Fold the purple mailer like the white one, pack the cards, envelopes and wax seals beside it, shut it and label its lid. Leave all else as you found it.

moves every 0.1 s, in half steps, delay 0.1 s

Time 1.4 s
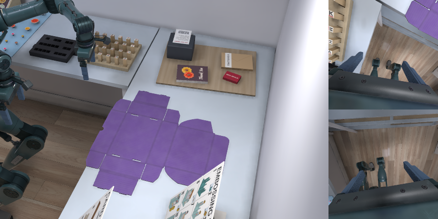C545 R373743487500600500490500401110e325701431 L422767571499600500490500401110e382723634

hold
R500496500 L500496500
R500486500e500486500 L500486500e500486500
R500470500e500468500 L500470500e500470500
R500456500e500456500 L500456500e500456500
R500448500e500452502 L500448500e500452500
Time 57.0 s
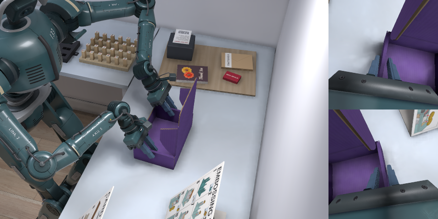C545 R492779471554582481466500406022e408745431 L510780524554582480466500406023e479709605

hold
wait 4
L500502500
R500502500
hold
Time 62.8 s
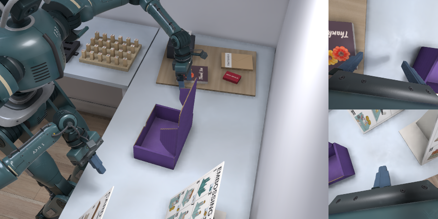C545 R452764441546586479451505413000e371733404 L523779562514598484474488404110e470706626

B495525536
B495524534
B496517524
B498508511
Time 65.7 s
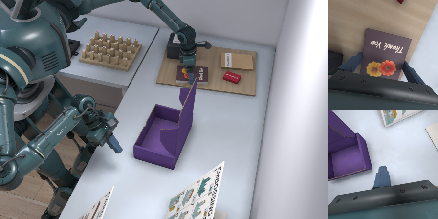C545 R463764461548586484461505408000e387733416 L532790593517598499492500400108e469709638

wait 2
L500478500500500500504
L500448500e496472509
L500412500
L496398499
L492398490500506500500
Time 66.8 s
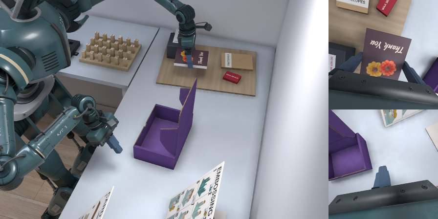C545 R463764461548586484461505408000e387733416 L529764588518598497482500402108e466700642

L456508439500540500500e506496491
L456506439500540500500e509494486
L456506439500538502500
L458506440500538500500
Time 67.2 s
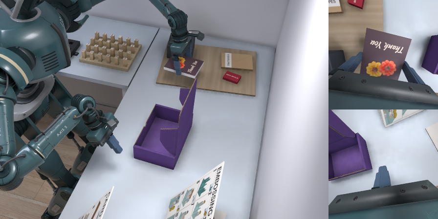C545 R463764461548586484461505408000e387733416 L520765576516598493456500410108e467699640

L458506440500538500500
L456506439500540500500
L456506439500538500500
L458504440500538500500
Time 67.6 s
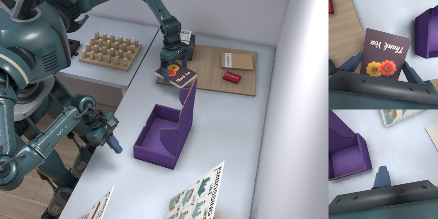C545 R463764461548586484461505408000e387733416 L511766563513599489433500426108e470699636

L458504440500538500500
L460506440500538500500e518496463
L463506437500540500500e519496459
L469504434500540500500e521498451
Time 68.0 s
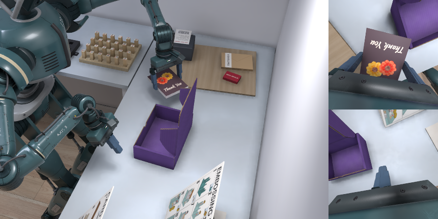C545 R463764461548586484461505408000e387733416 L502768551509599486415500447108e474700629

L474504431500538500500
L479502430500538500500
L479502430500538500500
L479502430500538500500
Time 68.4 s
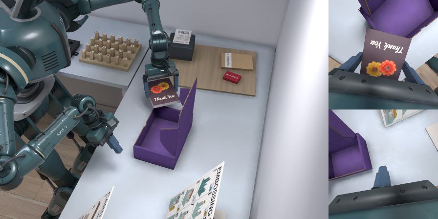C545 R463764461548586484461505408000e387733416 L497768537505599484404500473108e478700618

L479502430498538500500
L481502428498538500500e510504437
L485502427500538500500e508504428
L501504418500536500500e504506415
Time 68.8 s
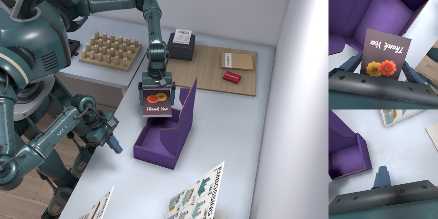C545 R463764461548586484461505408000e387733416 L492769522500598482400500501108e481702605

L519506412500534500500
L538506412500530500500
L544504420500526500500
L532504446498516498500
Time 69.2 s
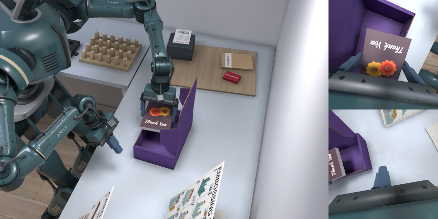C545 R463764461548586484461505408000e388734416 L496770504495599484403499525108e481704586

L516502475498508498500
hold
hold
hold
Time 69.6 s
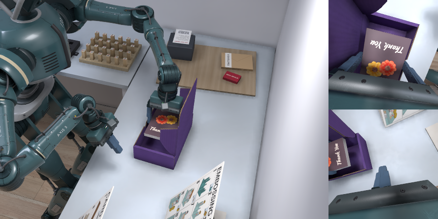C545 R463764461548586484461505408000e388734416 L500771497494598484406500533108e479707577

hold
hold
hold
L500498500
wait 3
L500538500
L500574500
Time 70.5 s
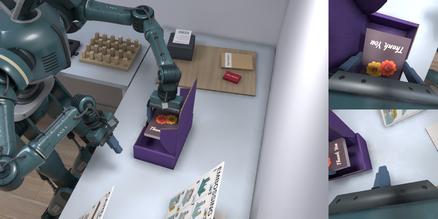C545 R463764461548586484461505408000e387734416 L500771497494598483406500533108e479707577

L498592502e494544490
L500582502e494536490
L498562502
L498544500500500500510
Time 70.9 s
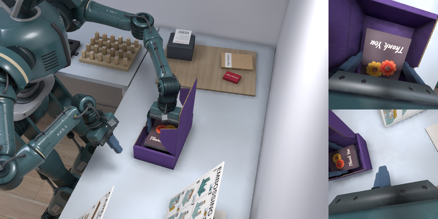C545 R463764461548586484461505408000e387733416 L500786497494598483406500533108e478714575

L502516498
hold
hold
hold
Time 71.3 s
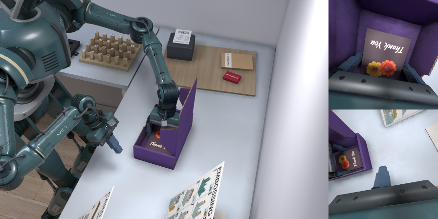C545 R463764461548586484461505408000e387733416 L500792497494598483406500533110e478718574

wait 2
L500486500
L500468500
L500440500
L498424500
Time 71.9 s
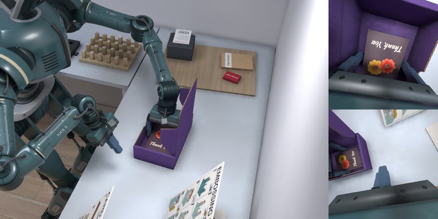C545 R463764461548586484461505408000e387733416 L500788497494598483406500533110e478716575

L498416500e506450510
L496420507500496500500
L479444538498484498500
L459472573495472495468
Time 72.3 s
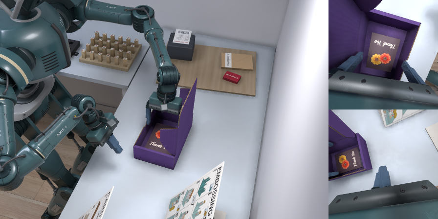C545 R463764461548586484461505408000e387733416 L499771498495598483405501531110e479707578

L459488595491464494500
L471488602491462494500
L494492603491462496500e490482621
L515494608491462496500e481486617
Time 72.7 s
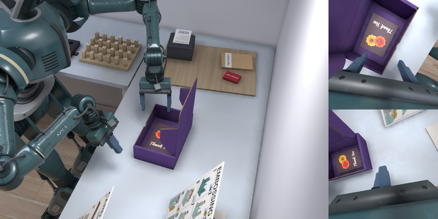C545 R463764461548586484461505408000e387733416 L492768517505597478400506506082e481702601

L529496609491462494500e472490611
L536496608493462494500
L543494604493462494500
L550496601491462494500
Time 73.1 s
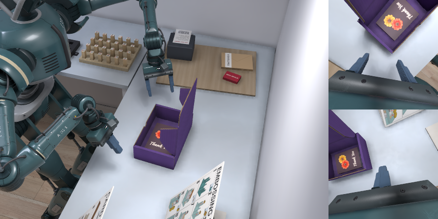C545 R463764461548586484461505408000e387734416 L498767540516595474403510478078e476700624

L559500595491462494500
L569502589493462494500e465502556
L576502582493462494500
L581502579491462494500
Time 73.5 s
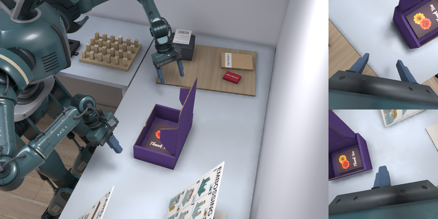C545 R463764461548586484461505408000e387734416 L511766559527593474413512452078e467702640

L583504578491462494500
L585502578493462492500
L583502578493462492500
L583502578491462494500
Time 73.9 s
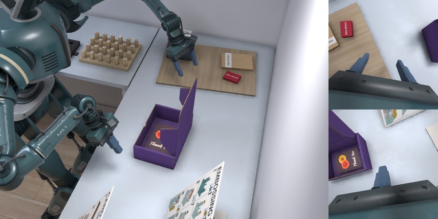C545 R463764461548586484461505408000e387733416 L528767575538590478430512429078e463703646

L583502578491460494500e495502505
L581504577491462494500e503498497
L584502576492462492500
L583504578492462492500
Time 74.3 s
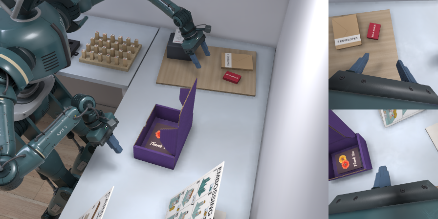C545 R463764461548586484461505408000e387733416 L545768592547587484453509412078e462704647

L582506575493462492500
L582510575493462494500
L581524571491462494500
L578538566492462492500
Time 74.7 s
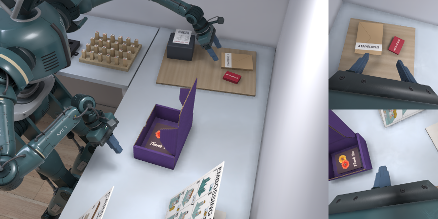C545 R463764461548586484461505408000e387733416 L563770607554584493479505402078e465707643

L571552559492462492500
L563556549493466494500
L543542530495478495500
L520520513498490498500
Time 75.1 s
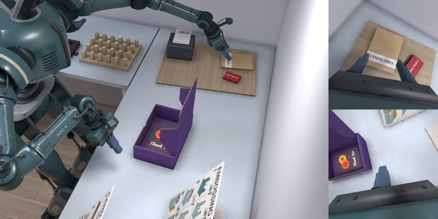C545 R463764461548586484461505408000e387733416 L577780619558582503504500400078e472714632

hold
hold
hold
hold
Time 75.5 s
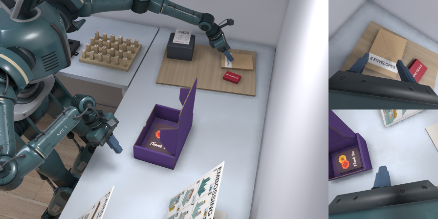C545 R463764461548586484461505408000e387733416 L578781620558581504506500400078e474716628

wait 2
L502518492500498500500
L503534486
L503536488
L501524496
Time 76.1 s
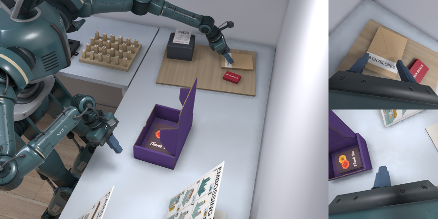C545 R463764461548586484461505408000e387733416 L578785618558581504507500400078e474718626

L496514501500498502500
L489510504499498506500
L468510505498494518500e495484513
L445512508498488528500e495478521
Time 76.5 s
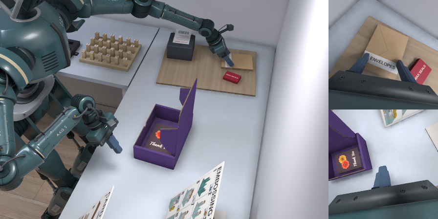C545 R463764461548586484461505408000e387733416 L578787618558581504508500400078e475720624

L433512508495482534500e493478523
L431512505495478534500
L435512496494476529500
L441512489495472523500
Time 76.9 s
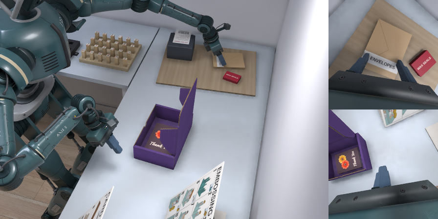C545 R463764461548586484461505408000e387734416 L567787619541591508519500402078e474715629

L445512480494468519500
L449512472492466517500
L450512465492464517500
L452512459493460515500
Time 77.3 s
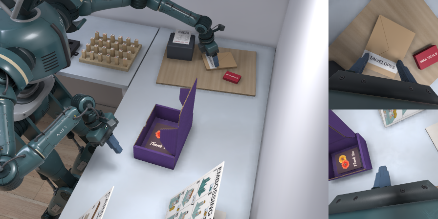C545 R463764461548586484461505408000e387733416 L556787616527596511539500408078e473713631

L453512453491460512500
L451512450492460510500
L450512450490462510500e502492498
L448512448490462510500
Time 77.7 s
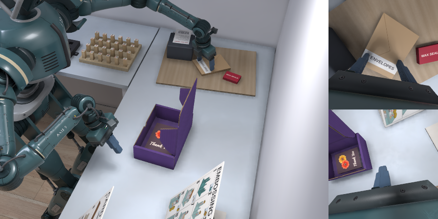C545 R463764461548586484461505408000e387733416 L547787607516598513562500422078e473712630

L445512445490462510500
L442512438488462508500
L442512436488462508500
L442512436488460508500
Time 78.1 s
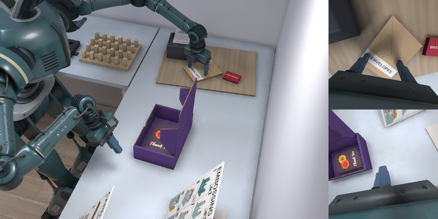C545 R463764461548586484461505408000e387733416 L537788597508599511580500440078e473710630

L441512442490460506500
L443512453491462504500
L441512469491462502500e489498520
L440512475491462502500e486494526
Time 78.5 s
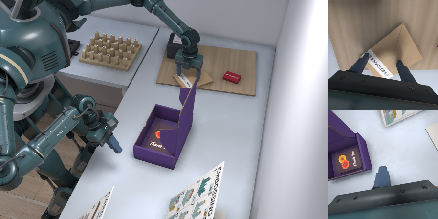C545 R463764461548586484461505408000e387733416 L526788585502600506593501464078e473710631

L434512482494462501500
L435512490494460499500
L433512496496460499500
R503500507 L434512500496462499500
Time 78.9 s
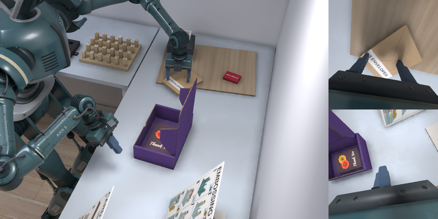C545 R463764461548586484461505408000e387733416 L514788581500600502599500490078e470709637

R515500542504496501500 L451512501498474500500
R529498582508492502500 L471510504500488500500
R537498602507490504500 L487492503
R538498605507490504500 L493474503500504500460
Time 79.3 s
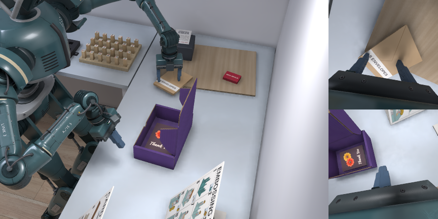C545 R466764469548587488463507407000e395737420 L505788581500600500600500508077e466709641

R537498604510490502500 L498470500498538498460
R537498604510490502500 L498486500500574500460e500488502
R537498604510490502500e574508565 L500498502502592500460e502492498
R538498607510490502500 L502500500500596500460
